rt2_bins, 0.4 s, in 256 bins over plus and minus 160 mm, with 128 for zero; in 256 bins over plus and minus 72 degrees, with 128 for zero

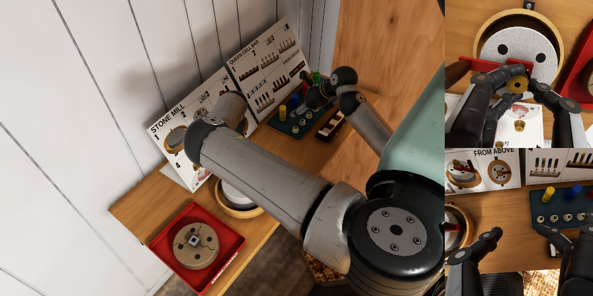R 520 -296 223, 61 -2 -79, -2 -100 1, 48, tips 0 -34 145, 23 96 135, 0 32 147, -23 102 129. L 561 -5 134, -1 -1 -100, -10 99 -1, 26, tips 0 21 144, 23 -1 144, 0 -23 146, -23 1 146. Base. Camera 72 479 1038, 50 -44 -74, -75 -65 -13

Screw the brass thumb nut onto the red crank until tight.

0 128 128 128 128 128 128 157 128 128 128 128 128 128 128 128 128 128 128 128 129 127 128 128 127 43 232 128 128 128 128 127 129 128 128 128 128 131 126 128 128 128
